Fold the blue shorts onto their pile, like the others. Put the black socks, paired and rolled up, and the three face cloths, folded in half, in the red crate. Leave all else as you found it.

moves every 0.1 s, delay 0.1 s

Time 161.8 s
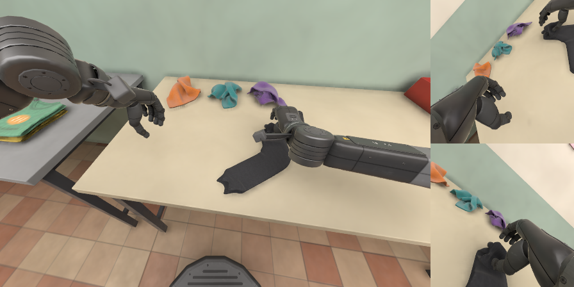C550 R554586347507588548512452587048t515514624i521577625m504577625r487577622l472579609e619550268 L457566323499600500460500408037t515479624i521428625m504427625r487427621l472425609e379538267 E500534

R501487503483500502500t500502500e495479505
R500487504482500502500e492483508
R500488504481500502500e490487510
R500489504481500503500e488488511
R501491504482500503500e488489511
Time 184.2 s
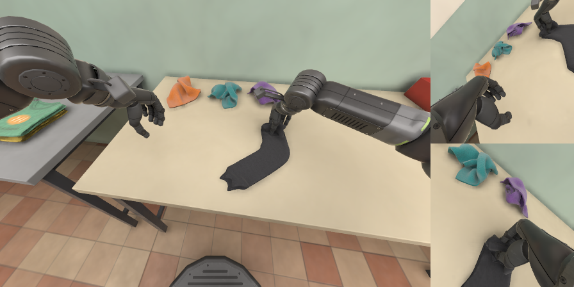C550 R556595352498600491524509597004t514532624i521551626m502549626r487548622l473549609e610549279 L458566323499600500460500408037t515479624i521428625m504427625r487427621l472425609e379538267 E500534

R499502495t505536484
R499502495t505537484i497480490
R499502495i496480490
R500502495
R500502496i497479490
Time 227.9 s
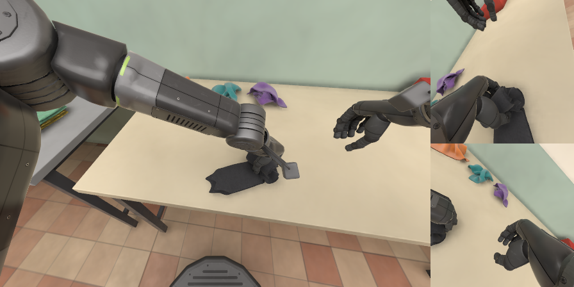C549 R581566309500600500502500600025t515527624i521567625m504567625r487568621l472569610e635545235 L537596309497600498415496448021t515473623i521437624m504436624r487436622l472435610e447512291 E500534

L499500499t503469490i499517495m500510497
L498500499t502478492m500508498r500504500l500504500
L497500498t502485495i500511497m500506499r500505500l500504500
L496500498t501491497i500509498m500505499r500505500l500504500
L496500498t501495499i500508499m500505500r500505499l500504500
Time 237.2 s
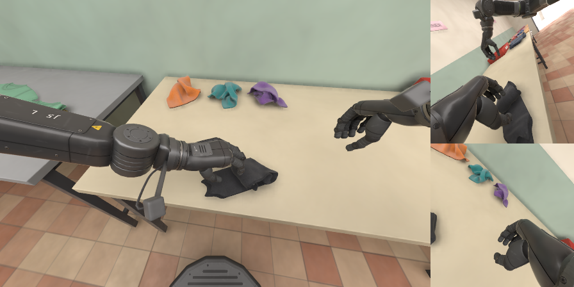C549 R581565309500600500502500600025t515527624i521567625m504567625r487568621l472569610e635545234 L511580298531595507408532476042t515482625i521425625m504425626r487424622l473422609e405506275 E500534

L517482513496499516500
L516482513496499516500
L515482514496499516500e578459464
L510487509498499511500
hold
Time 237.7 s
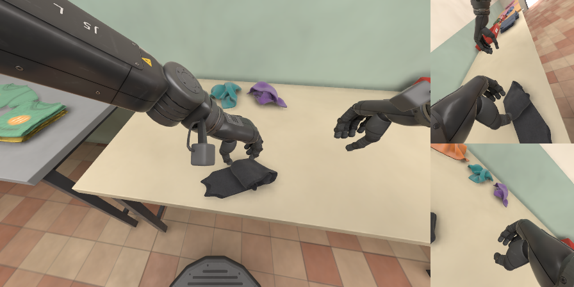C549 R581565309500600500502500600025t515527624i521567625m504567625r487568621l472569610e634545235 L517573303508600502404508474042t515482625i521425625m504425626r487424622l473422609e441480260 E500534

hold
hold
L499499499500500500500
hold
hold
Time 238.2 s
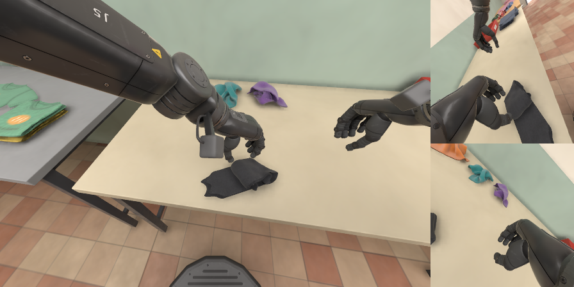C549 R581565309500600500502500600025t515527624i521567625m504567625r487568621l472569610e635545235 L517573303507600502404507473042t515482625i521425625m504425626r487424622l473422609e442480259 E500534

hold
Le493503506
Le488506510
Le487507510
Le488507509
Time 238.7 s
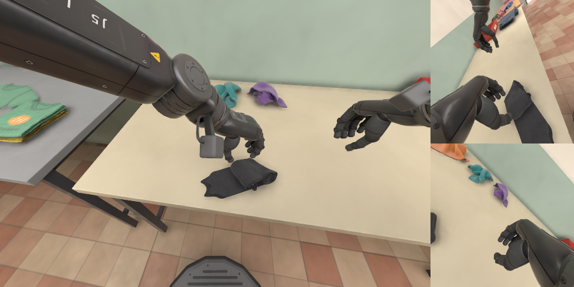C549 R581565309500600500502500600025t515527624i521567625m504567625r487568621l472569610e635545235 L517573304507600502404507473042t515482625i521425625m504425626r487424622l473422609e438481262 E500534

Le488507509
Le489507509
Le489508509
Le489508509
Le490509510
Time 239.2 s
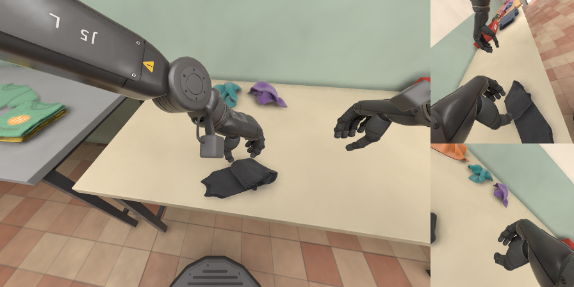C549 R581565309500600500502500600025t515527624i521567625m504567625r487568621l472569610e635545235 L517573303507600502404507473042t515482625i521425625m504425626r487424622l473422609e432485267 E500534

Le490509510
Le490510510
Le489511510
Le489512510
hold
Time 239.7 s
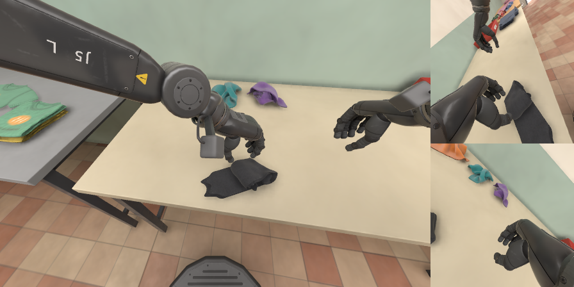C549 R581565309500600500502500600025t515527624i521567625m504567625r487568621l472569610e635545234 L517573304507600502404507473042t515482625i521425625m504425626r487424622l473422609e426490272 E500534

hold
hold
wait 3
L501499499
L505497498500501498500
L511494496501503494500
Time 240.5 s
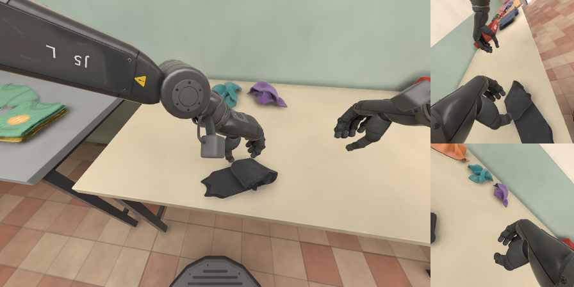C549 R581565309500600500502500600025t515527624i521567625m504567625r487568621l472569610e635545234 L518572303508600502404508474042t515482625i521425625m504425626r487424622l473422609e426491272 E500534

L518491494501504490500
L525487493501505487500e502509510
L531483493502505484500e504510511
L535479494503504482500e504513514
L536475497504503480500e502516516
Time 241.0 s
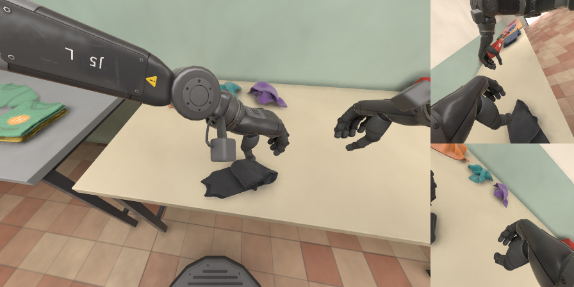C549 R581565309500600500502500600025t515527624i521567625m504567625r487568621l472569610e635545235 L535564300535594503408535483042t515482625i521425625m504425626r487424622l473422609e426496277 E500534

L536470501505500478500
L532468506505496478500e502523519
L528468512506492479500e502526520
L521471519506487482500e502528520
L514477524504484486500e503529519
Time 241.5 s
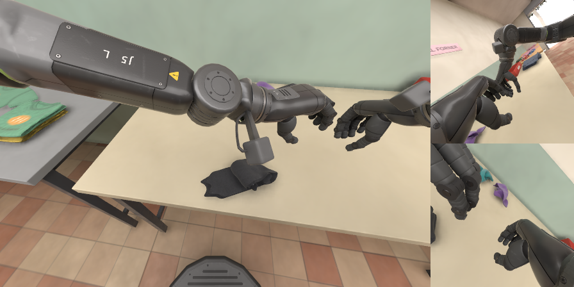C549 R581565309500600500502500600025t515527624i521567625m504567625r487568621l472569610e635545234 L550549306562577516426564479042t515482625i521425625m504425626r487424622l473422609e427507286 E500534

L506485527502482492500e504530518
L499495528500481498500e504531517
L492505526498481504500e504530516
L487516522495482510500e504533515
L483523514493486515500e504532513
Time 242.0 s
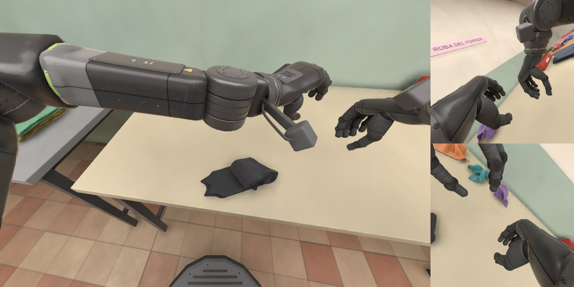C549 R581565309500600500502500600025t515527624i521567625m504567625r487568621l472569610e635545234 L549549320553577535437564455042t515482625i521425625m504425626r487424622l473422609e429522294 E500534

L480531505491491518500e503531511
L478532497489496521500e502529509
L477530489488501521500e503527507
L478528483487505521500e503523505
L479525479487508519500e503521504
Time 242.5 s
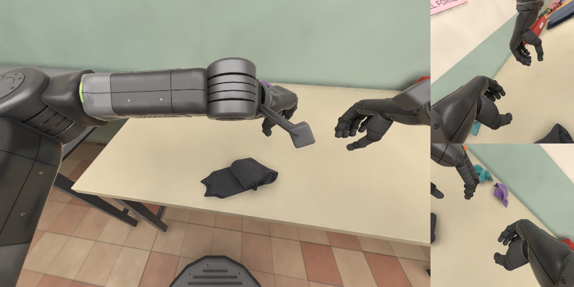C549 R581565309500600500502500600025t515527624i521567625m504567625r487568621l472569610e635545234 L536567317517597517421524443042t515482625i521425625m504425626r487424622l473422609e430537299 E500534

L482520477488511516500e503519503
L483516478490512513500e502519503
L486510481492511511500e503514502
L488507485493509508500e503510501
L492503489495506505500e502507501
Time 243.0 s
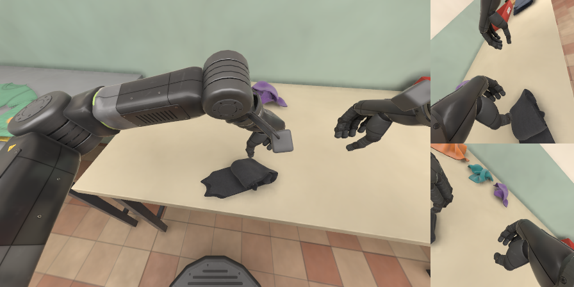C549 R581565309500600500502500600025t515527624i521567625m504567625r487568621l472569610e635545234 L528574307498600500410499457042t515482625i521425625m504425626r487424622l473422609e430545300 E500534

L495501493497503503500
L498500497
hold
hold
L499500499
L499502499t500506500i500494500m500494500r500494500l500495500
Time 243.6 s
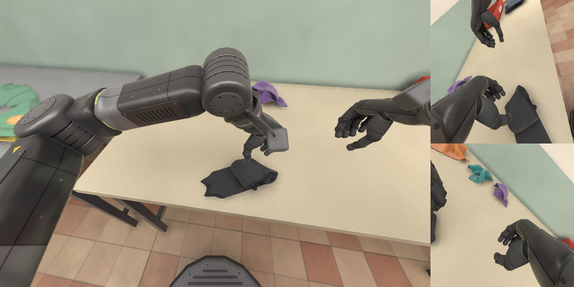C550 R581565309500600500502500600025t515527624i521567625m504567625r487568621l472569610e635545234 L527574305497600498409496459042t515482625i521425625m504425626r487424622l473422609e431546300 E500534

L499503499t500511500i500488500m500488500r500488500l500489500
L499503499t500516500i500484500m500484500r500486500l500487499
L499504499t500518500i500483500m500482500r500483499l500487497
L499504499t500517500i500484500m500482500r500483499l500488495
L499504499t500515498i500489499m500485499r500484499
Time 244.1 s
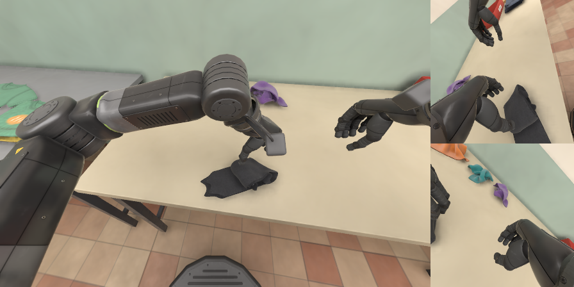C550 R581565309500600500502500600025t515527624i521567625m504567625r487568621l472569610e635545234 L527577305497600498409496459091t515506625i521400626m504400626r487401622l472402606e430547300 E500534

L499505499r500490500l500492496
L499505499i500496499l500495497
L499505499
L499505499
L499505499l499498499
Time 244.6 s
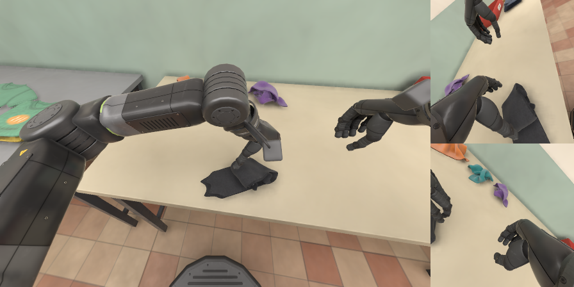C550 R581565309500600500502500600025t515527624i521567625m504567625r487568621l472569610e635545234 L527580305497600498409496459096t515512623i521395624m503394625r487393622l473399604e430549300 E500534

L500505499
L499506499
L499506499
L499505499
L499504499
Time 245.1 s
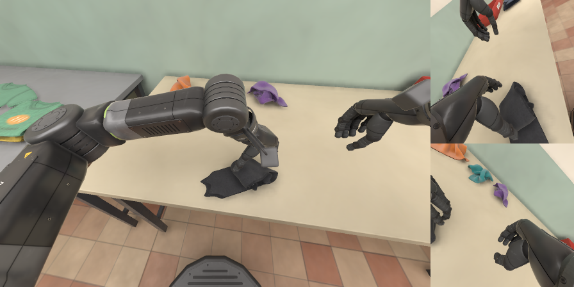C550 R581565309500600500502500600025t515527624i521567625m504567625r487568621l472569610e635545234 L528583305497600498409496459096t515512623i521395624m503394625r487393622l472396603e430551300 E500534

L499504499
L499504499
L499503499
L499502499
L499502500
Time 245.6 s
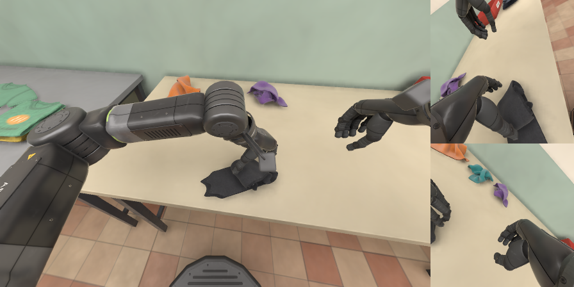C550 R581565309500600500502500600025t515527624i521567625m504567625r487568621l472569610e635545234 L527586305496600498409496459096t515512623i521395624m503394625r487393622l472396603e429553300 E500534

hold
hold
hold
L499501499
L499509499501500499500
L499516499
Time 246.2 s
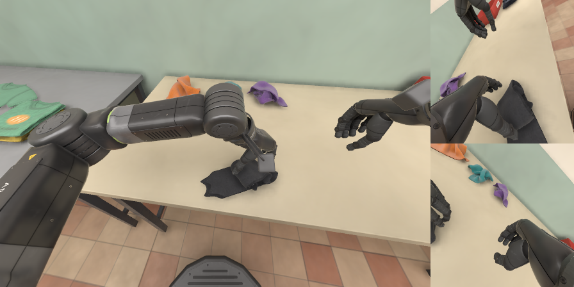C550 R581565309500600500502500600025t515527624i521567625m504567625r487568621l472569610e635545234 L527587306497600499409496459096t515512623i521395624m503394625r487393622l472396603e429554300 E500534

L499520498
L500518498
L500511499
L499505499
L499502499
